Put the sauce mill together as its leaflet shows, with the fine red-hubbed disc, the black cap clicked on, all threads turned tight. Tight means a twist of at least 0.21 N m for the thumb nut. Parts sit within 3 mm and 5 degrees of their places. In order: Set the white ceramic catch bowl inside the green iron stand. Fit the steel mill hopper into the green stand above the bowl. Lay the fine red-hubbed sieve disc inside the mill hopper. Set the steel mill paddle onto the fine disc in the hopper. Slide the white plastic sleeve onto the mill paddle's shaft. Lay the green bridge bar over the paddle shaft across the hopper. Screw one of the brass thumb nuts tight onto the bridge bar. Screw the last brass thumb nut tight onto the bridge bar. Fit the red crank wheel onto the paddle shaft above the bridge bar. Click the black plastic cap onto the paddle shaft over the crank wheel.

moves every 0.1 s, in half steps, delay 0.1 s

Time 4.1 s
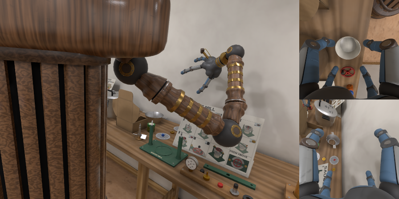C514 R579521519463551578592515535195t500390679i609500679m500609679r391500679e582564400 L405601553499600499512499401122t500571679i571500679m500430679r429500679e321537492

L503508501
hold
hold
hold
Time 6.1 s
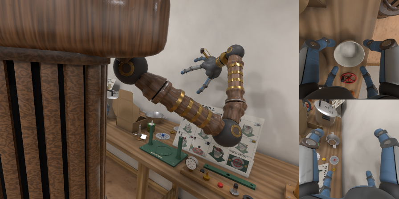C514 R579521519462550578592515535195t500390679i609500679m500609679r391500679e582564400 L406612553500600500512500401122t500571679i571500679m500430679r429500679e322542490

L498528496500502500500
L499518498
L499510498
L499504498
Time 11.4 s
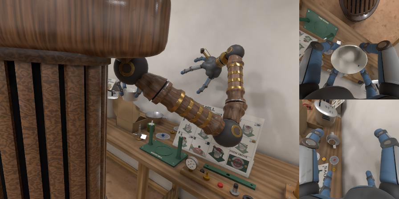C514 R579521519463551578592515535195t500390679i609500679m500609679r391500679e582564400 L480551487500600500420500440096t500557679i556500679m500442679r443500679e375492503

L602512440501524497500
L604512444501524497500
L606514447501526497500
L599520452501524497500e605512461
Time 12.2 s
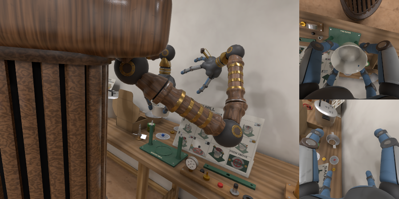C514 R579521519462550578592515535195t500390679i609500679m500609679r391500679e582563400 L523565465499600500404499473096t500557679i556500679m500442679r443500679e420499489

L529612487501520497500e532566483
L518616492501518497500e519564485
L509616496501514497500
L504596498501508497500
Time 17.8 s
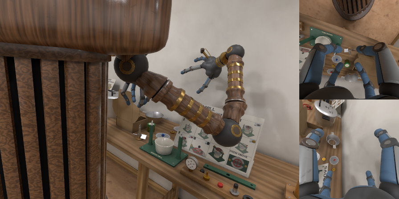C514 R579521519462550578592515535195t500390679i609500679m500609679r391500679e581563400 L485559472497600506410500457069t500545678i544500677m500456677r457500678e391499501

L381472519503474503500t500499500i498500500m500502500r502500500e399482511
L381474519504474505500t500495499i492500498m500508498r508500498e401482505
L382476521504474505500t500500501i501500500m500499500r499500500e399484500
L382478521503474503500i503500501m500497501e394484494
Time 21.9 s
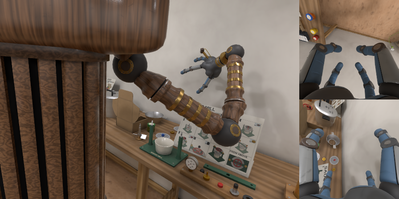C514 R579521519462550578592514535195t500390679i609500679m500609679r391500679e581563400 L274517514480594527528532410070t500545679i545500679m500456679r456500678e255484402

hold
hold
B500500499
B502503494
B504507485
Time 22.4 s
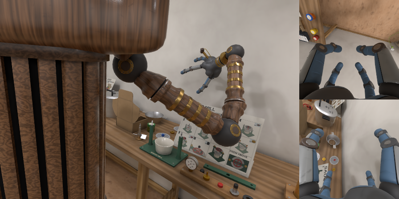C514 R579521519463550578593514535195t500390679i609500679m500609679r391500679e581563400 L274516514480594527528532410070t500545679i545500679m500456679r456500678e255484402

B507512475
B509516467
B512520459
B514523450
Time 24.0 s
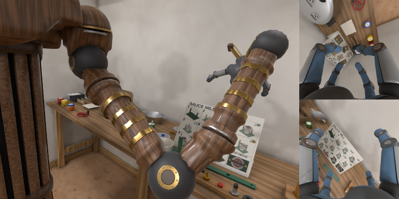C514 R593521421523550583593514465195t500390679i609500679m500609679r391500679e516563330 L361517619503594534461532413070t500545679i545500679m500456679r456500678e273484547

B518528438
B516525444
B514522451
B511519459
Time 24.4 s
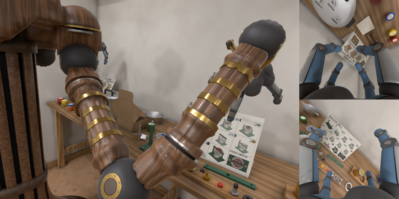C514 R585521395539550577584514448195t500390679i609500679m500609679r391500679e492563321 L396517634509594532445532423070t500545679i545500679m500456679r456500678e296484581

B509515468
B506511477
B504506486
hold
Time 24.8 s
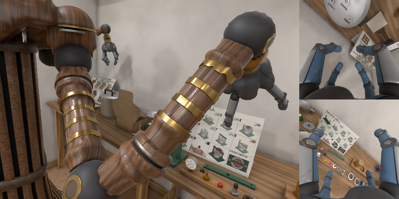C514 R579521382547550573578514440195t500390679i609500679m500609679r391500679e478563318 L415517640512594531438532429070t500545679i545500679m500456679r456500678e310484597

hold
hold
hold
hold
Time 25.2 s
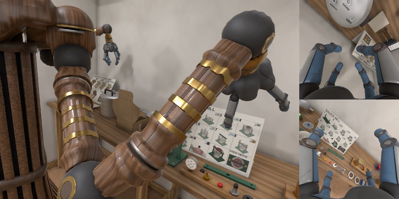C514 R578521380547550572578515439195t500390679i609500679m500609679r391500679e477563317 L417516639513594531437532429070t500545679i545500679m500456679r456500678e311484598

R497498503
R494502511t500505500i495500500m500495500r505500500e512514517
R489506525e522532534
R482512548497498497500e524538542
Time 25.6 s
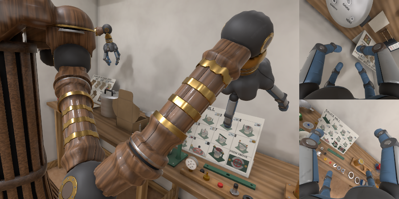C514 R578521381547550572578514439195t500391679i608500679m500608679r392500679e478565319 L417517640513594531437532429070t500545679i545500679m500456679r456500678e311484598

R477516570494496496500t500503500i496500500m500496500r504500500
R469522591488492492500t500503500
R464526604482486489500t500505502i489500503m500489503r511500503
R463526611475480485500t500499500i500500499m500500499r500500499e529502520
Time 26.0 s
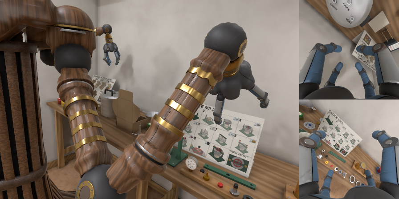C514 R573525396547553571580509441185t500397679i602500679m500602679r398500679e482572327 L417517640513594531437532429070t500545679i545500679m500456679r456500678e311484598

R464526613469476481500t500504501i492500501m500492501r508500501e538486516
R464528613467474480500t500512502i483500502m500483502r517500502e548478518
R463528611465472481500t500500499i504500499m500504499r496500499e557470520
R463526611465468481500e566462525
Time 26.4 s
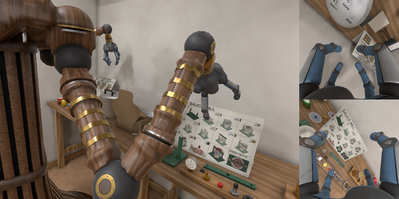C514 R566532422543562565588485456170t500403681i593500681m500593681r407500681e490570331 L417517640513594531437532429070t500545679i545500679m500456679r456500678e311484598

R463526611466466483500e574456532
R463528611468466482500t500497499e578450541
R464528613468466484500e582446550
R464526613469464485500e586442562
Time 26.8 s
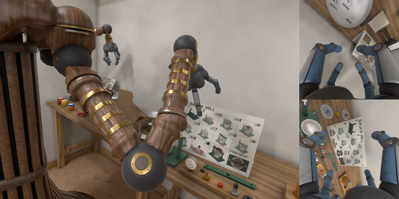C514 R558539447538573557592464486182t500399679i601500679m500601679r399500679e506560337 L417517640513594531437532429070t500545679i545500679m500456679r456500678e311484598

R463526611469462485500e585440576
R463528611470462487500e581440586
R464528613471462489500e576440595
R466528612473462488500e569442607
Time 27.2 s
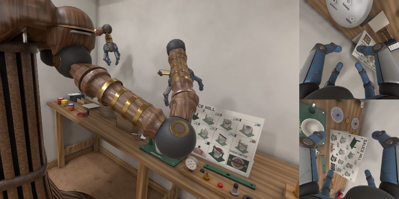C514 R550546472531583547586455522183t500399679i601500679m500601679r399500679e525547353 L417517640513594531437532429070t500545679i545500679m500456679r456500678e311484598

R463528611474460490500e559448614
R463528611474458492500e549452621
R465530611475458494500e539456623
R465532611476458496500e529458630
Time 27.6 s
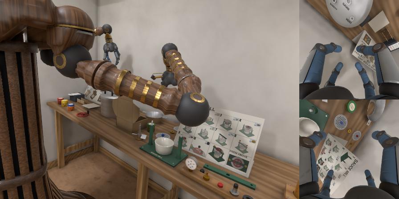C514 R542553498525590536571458557183t500399679i601500679m500601679r399500679e538534379 L417517640513594531437532429070t500545679i545500679m500456679r456500678e311484598

R465534611476456496500e518466630
R466536608479456497500e507472626
R466538608479456498500e497476629
R468540607480456500500e488482628
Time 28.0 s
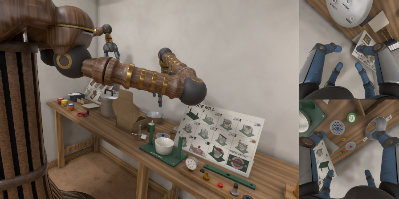C514 R535561523517595525545470584183t500399679i601500679m500601679r399500679e543525408 L417517640513594531437532429070t500545679i545500679m500456679r456500678e311484598

R467544605480454500500e478484631
R469548604481454502500e469490629
R469550604482456504500e458500625
R469556600485456505500e450504622
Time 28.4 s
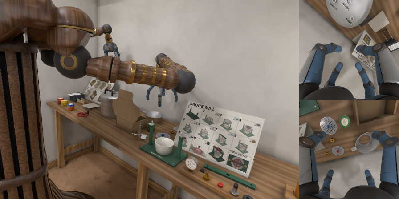C514 R527572547509599513513486598183t500399679i601500679m500601679r399500679e539521437 L417517640513594531437532429070t500545679i545500679m500456679r456500678e311484598

R472564597487458506500e442506619
R473572589492466506500
R477578579494474505500
R483578558496482502500
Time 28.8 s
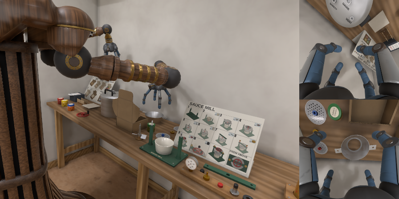C514 R520586569502600502482498598183t500399679i601500679m500602679r399500679e526522463 L417517640513594531437532429070t500545679i545500679m500456679r456500678e311484598

R490572535500490500500
R496554515
R499534503
R503516497
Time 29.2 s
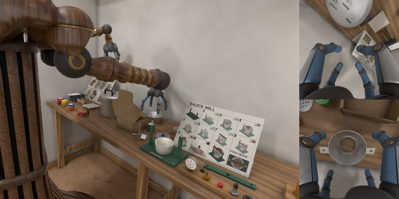C514 R517601579500600499472501596183t500399679i601500679m500602679r399500679e517528474 L417517640513594531437532429070t500545679i545500679m500456679r456500678e311484598

R500506496
R500502496
R501500497500500500500
hold
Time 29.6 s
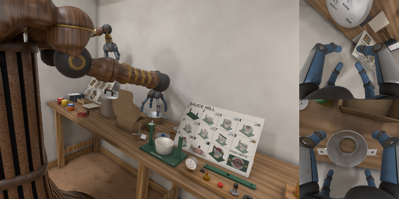C514 R517603579500600500473500596183t500399679i601500679m500602679r399500679e517530474 L417517640513594531437532429070t500545679i545500679m500456679r456500678e311484598

hold
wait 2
R499498494
R498496492
hold
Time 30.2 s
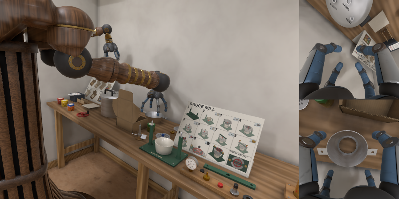C514 R517603579500600500473500596183t500399679i601500679m500602679r399500679e517530474 L417517640513594531437532429070t500545679i545500679m500456679r456500678e311484598

hold
hold
R504504494
R507512490
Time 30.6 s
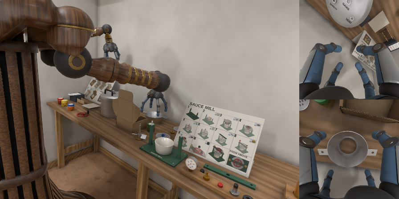C514 R517603578500600500473500596183t500399679i601500679m500602679r399500679e517530473 L417517640513594531437532429070t500545679i545500679m500456679r456500678e311484598

R507526490
R504536494500502500500
R501536497
R499530498
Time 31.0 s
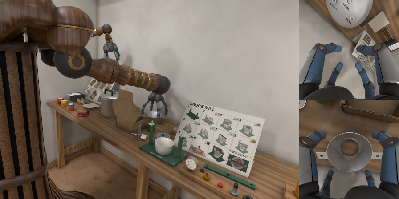C514 R519610577500600500474500596183t500399679i601500679m500602679r399500679e517533473 L417517640513594531437532429070t500545679i545500679m500456679r456500678e311484598

R498522496
R500512496
R500504496
hold
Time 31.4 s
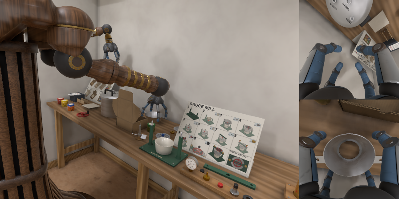C514 R519615577500600500474500596183t500399679i601500679m500602679r399500679e516536473 L417517640513594531437532429070t500545679i545500679m500456679r456500678e311484598

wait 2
Rt500506500i495500500m500495500r505500500
hold
Ri495500500m500495500r505500500
Rt500502500i496500500m500496500r504500500
Ri496500500m500495500r504500500
Rt500501500i495500500r505500500
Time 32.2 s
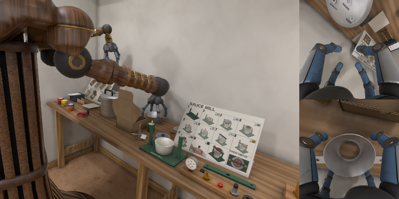C514 R519615577500600500474500596170t500405679i595500679m500595679r405500679e516536473 L417517640513594531437532429070t500545679i545500679m500456679r456500678e311484598

Rt500503500i495500500m500495500r505500500
Rt500504500i495500500m500495500r505500500
Rt500504500i495500500m500495500r505500500
Rt500503500i495500500m500495500r505500500
Rt500503500i495500500m500495500r505500500
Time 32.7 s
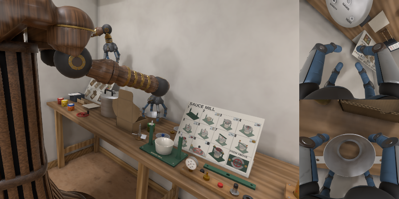C514 R519615577500600500474500596159t500409679i588500679m500588679r412500679e516536473 L417517640513594531437532429070t500545679i545500679m500456679r456500678e311484598

Rt500503500i495500500m500495500r505500500
Rt500504500i495500500m500495500r505500500
Rt500504500i495500500m500495500r505500500
Rt500504500i495500500m500495500r505500500
Rt500504500i499500500m500500501r505500500
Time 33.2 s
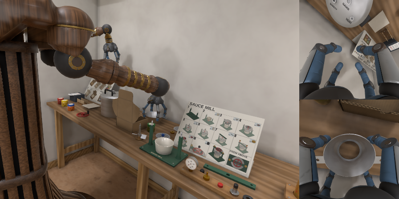C514 R519615577500600500474500596148t500414679i582500679m500582679r419500679e516536473 L417517640513594531437532429070t500545679i545500679m500456679r456500678e311484598

Rt500501500m500501500r500500501
Rt500504500i493500500m500493500r506500500
Rt500508501i486500500m500485500r513500500
Rt500511500i481500499m500481499r518500499
hold
Rt500510500
Ri484500500
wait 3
R499484498
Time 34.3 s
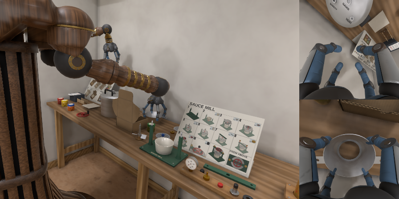C514 R519615577500600500474500596143t500417679i579500679m500580679r421500679e516536473 L417517640513594531437532429070t500545679i545500679m500456679r456500678e311484598

R500468496
R501446484
R503428468
R507418442501502502500e543472454
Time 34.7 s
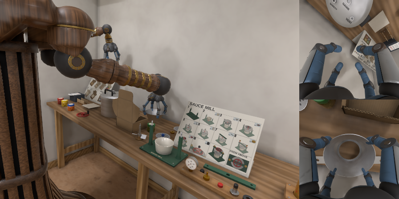C514 R519607575501600500474500596143t500417679i579500679m500580679r421500679e518534471 L417517640513594531437532429070t500545679i545500679m500456679r456500678e311484598

R510418421501504502500e552474435
R513424404e553480423
R511434394498504501500e548488417
R511442389496506502500e542490415
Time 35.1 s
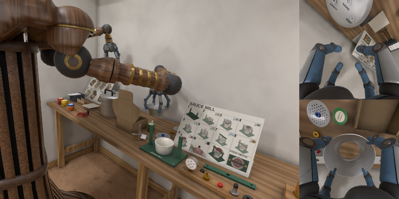C514 R521590557501600501476499597143t500417679i579500679m500580679r421500679e529528455 L417517640513594531437532429070t500545679i545500679m500456679r456500678e311484598

R513448389497504503500e538494410
R514452386499504503500e536480406
R515456383498504501500e535458403
R514458381496504502500e529460399
